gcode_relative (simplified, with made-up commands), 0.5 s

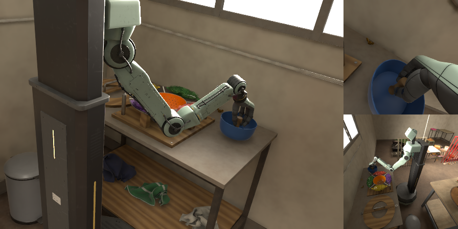R 681 -286 85, 0 0 -100, 98 -20 0, 14, tips 20 37 148, 28 71 150, 5 70 150, -16 65 145. Base. Camera -693 -755 777, 76 48 -45, 58 -80 13

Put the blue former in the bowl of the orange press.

G91 G1 X0.1 Y-0.2 Z53.6 A0.0 B0.0 C0.0 S0.3
M100 (thumb) -0.3 7.1 -2.1
M100 (index) 0.2 -4.6 -2.1
M100 (middle) 0.7 -3.1 -2.5
